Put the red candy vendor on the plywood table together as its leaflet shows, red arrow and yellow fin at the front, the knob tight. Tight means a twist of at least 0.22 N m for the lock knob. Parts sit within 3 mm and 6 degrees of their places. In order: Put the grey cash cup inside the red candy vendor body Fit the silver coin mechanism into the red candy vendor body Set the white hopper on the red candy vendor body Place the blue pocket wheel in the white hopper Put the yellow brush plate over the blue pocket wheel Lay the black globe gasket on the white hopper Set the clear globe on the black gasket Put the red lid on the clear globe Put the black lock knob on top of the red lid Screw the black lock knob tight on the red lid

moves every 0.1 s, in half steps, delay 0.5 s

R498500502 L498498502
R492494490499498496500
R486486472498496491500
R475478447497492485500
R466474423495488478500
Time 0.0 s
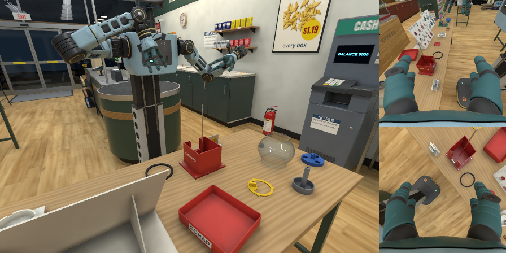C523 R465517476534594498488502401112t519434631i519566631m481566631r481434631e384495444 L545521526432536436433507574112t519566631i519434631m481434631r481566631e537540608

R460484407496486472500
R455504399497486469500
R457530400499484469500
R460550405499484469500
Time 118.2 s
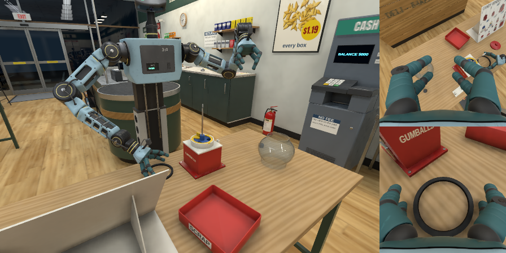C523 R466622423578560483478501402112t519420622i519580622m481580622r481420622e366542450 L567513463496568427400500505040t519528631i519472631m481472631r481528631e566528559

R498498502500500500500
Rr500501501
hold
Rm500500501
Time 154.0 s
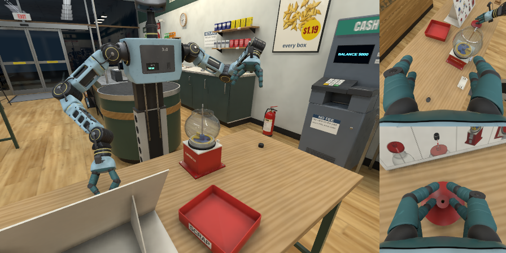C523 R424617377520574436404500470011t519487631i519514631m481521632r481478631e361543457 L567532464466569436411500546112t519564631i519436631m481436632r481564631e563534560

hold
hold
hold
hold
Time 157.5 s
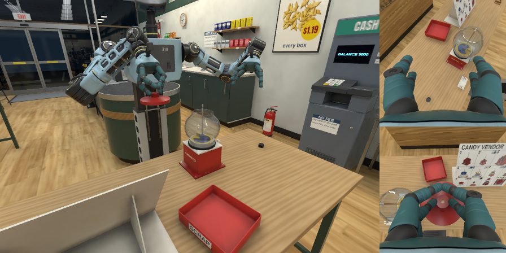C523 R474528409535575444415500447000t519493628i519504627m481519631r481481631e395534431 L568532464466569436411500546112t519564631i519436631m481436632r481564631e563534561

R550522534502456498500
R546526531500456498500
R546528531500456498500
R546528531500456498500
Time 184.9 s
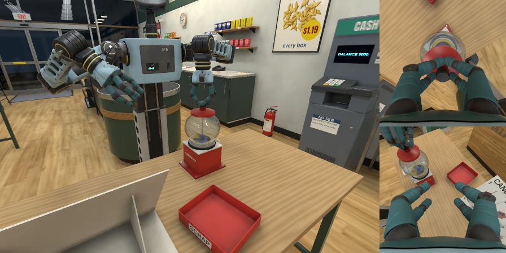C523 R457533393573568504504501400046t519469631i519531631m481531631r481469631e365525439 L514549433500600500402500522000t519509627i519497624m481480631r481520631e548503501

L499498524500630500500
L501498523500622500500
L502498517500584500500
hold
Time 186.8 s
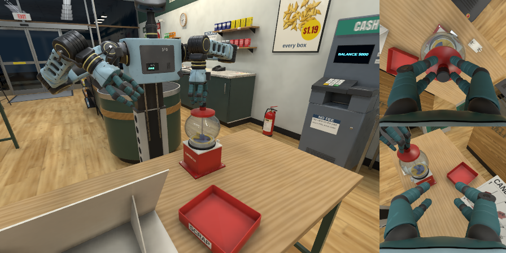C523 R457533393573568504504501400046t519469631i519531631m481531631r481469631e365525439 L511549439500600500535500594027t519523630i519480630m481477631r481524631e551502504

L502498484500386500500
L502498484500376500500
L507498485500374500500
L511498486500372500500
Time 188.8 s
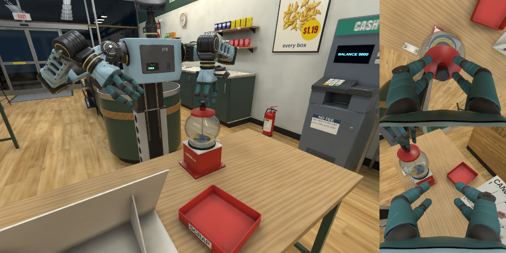C523 R457533393573568504504501400046t519469631i519531631m481531631r481469631e365524439 L520549436500600500467500406037t519527631i519473631m481473631r481527631e552505505

L486498517500372500500
L482500514500372502500
L481500510500372502500
L480500506500374502500
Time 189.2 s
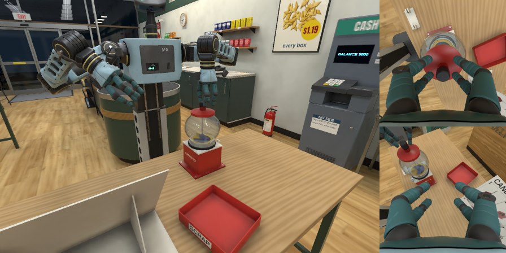C523 R457533393573568504504501400046t519469631i519531631m481531631r481469631e365525439 L519549439500600500536500407037t519527631i519473631m481473631r481527631e553506507

L482498500502374500500
L482498496502378500500
L486498497500412500500
L494500501
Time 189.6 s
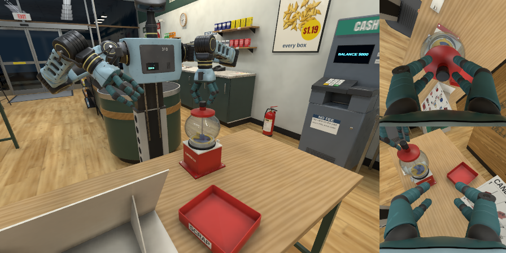C523 R457533394573568504504501400046t519469631i519531631m481531631r481469631e365524439 L517549442501600500593499462037t519527631i519473631m481473631r481527631e554507508

hold
L501500504500498502500
hold
Lt500495500i500505500m500505500r500495500
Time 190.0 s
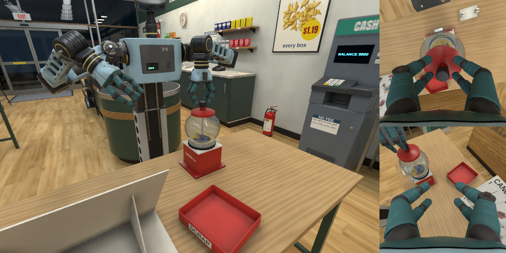C523 R457533393573568504504501400046t519469631i519531631m481531631r481469631e365524439 L513549442500600501592499540037t519527631i519473631m481473631r481527631e552509506

L501498504500502500500t500488500i500512500m500512500r500488500
L501500504500504500500t500488500i500512500m500512500r500488500
Lt500496499i500507498m500507498r500492498
L501500504500504500500t500494496i500513494m500516493r500484493
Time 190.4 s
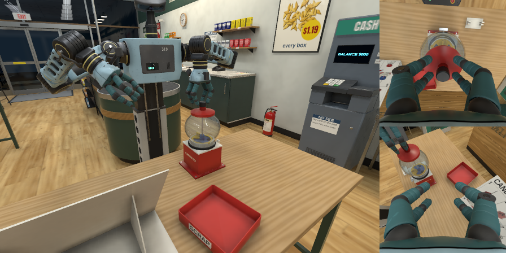C523 R457533394573568504504501400046t519469631i519531631m481531631r481469631e365524439 L513549441500600500582500557037t519527631i519473631m481473631r481527631e551509505

L501500504500504500500t500489494i500520490m500525488r500474488
L503500505500510500500t500487493i500521489m500528486r500472486
L507498506500544500500t500492496i500513493
L514498509498584500500i500508496m500527487r500473487
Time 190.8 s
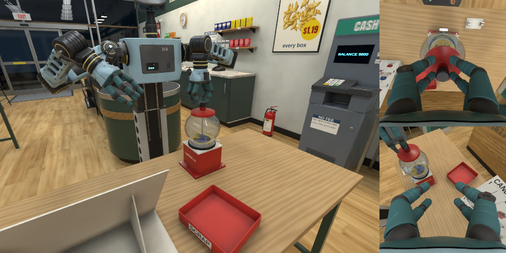C523 R457533393573568504504501400046t519469631i519531631m481531631r481469631e365524439 L513549441500600500583500556019t519517631i519482631m481479632r481521632e552509506

L519498508498614500500t500495498
L521500505500624500500
L520498501500626500500
L519498496500626500500
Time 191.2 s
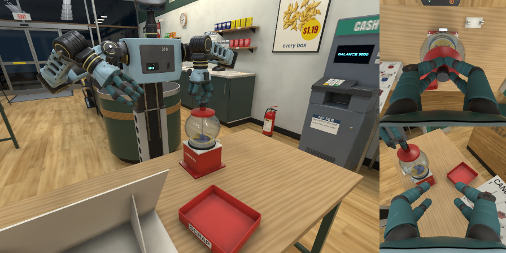C523 R457533393573568504504501400046t519469631i519531631m481531631r481469631e365524439 L513549441500600500585500553000t519508626i519497625m481480631r481520631e552509506

L518500492498628500500
L515500489498628500500
L511498486498626500500
L507498485498626500500i500508495
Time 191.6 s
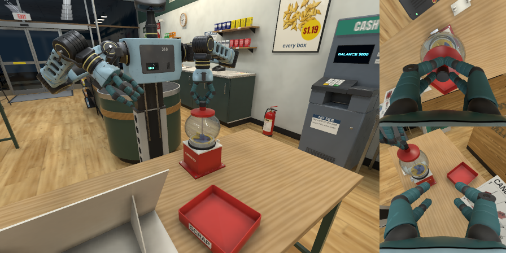C523 R457533393573568504504501400046t519469631i519531631m481531631r481469631e365524439 L516549442500600500600500494000t519508626i519497625m481480631r481520631e554508508

L504498484498626500500
L500498484498628500500
L495498485498628500500
L493498484498626500500
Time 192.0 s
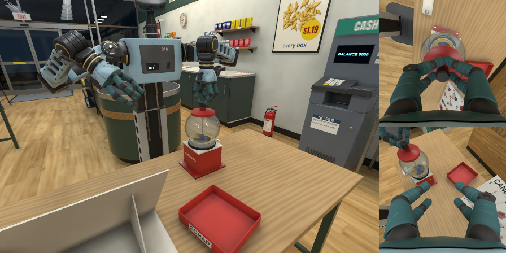C523 R457532394573568504504501400046t519469631i519531631m481531631r481469631e365524439 L519549440499600500565500424000t519508626i519497625m481480631r481520631e554507508

L489498487498626500500
L486498491498626500500
L483500494498628500500
L481500496498628500500
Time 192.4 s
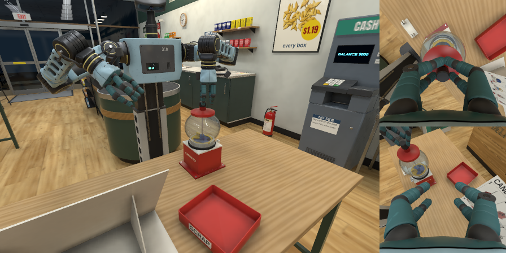C523 R457533393573568504504501400046t519469631i519531631m481531631r481469631e365524439 L520549437499600500491500400000t519509627i519497625m481480631r481520631e552505506

L480498499498626500500
L481498504500626500500i500508496
L480498508500626500500
L481500512500626502500
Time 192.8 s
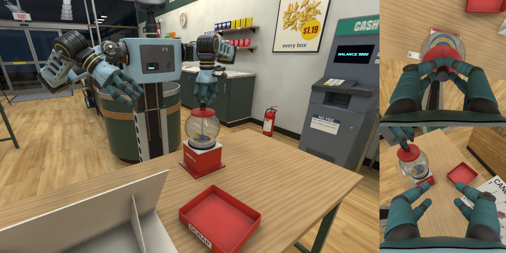C523 R457533393573568504504501400046t519469631i519531631m481531631r481469631e364524439 L518549434500600500422500437000t519509627i519497625m481481631r481520631e550504503

L484498517500626502500
L487498520500626500500
L491498521500626500500
L493498523500626500500
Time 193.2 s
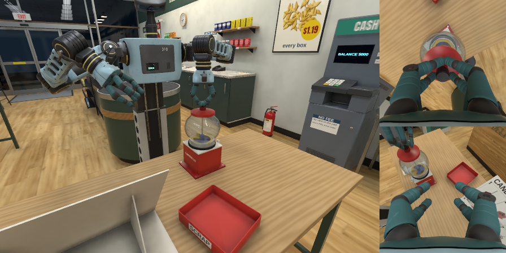C523 R457533393573568504504501400046t519469631i519531631m481531631r481469631e364524439 L515549433500600500401500513000t519509627i519497625m481480631r481519631e548503502

L499498524500626500500
L501500523500622500500
L502500517500586500500
L502498511502544500500
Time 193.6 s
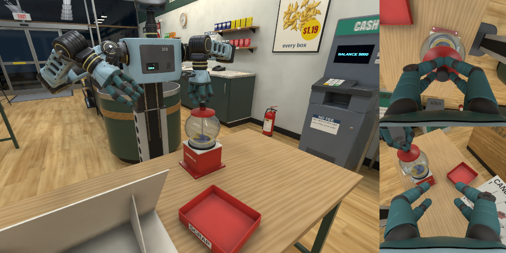C523 R457533393573568504504501400046t519469631i519531631m481531631r481469631e365524439 L511549435500600500440500580000t519509627i519497625m481480631r481519631e548502502

hold
hold
hold
hold
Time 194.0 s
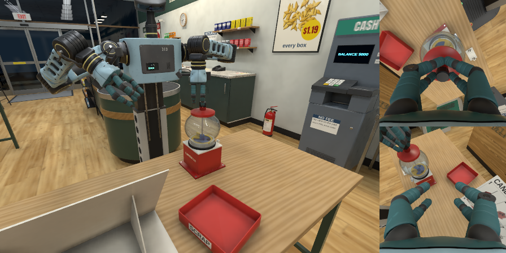C523 R457533393573568504504501400046t519469631i519531631m481531631r481469631e365524439 L511549439500600499524501597000t519509627i519497625m481480631r481519631e551502504

Lt500499500i500502499m500521491r500479491
Lt500509503i500488504m500506498r500494498
Lt500517504i500478506m500495500r500506500
Lt500516503i500478505m500493500r500508500
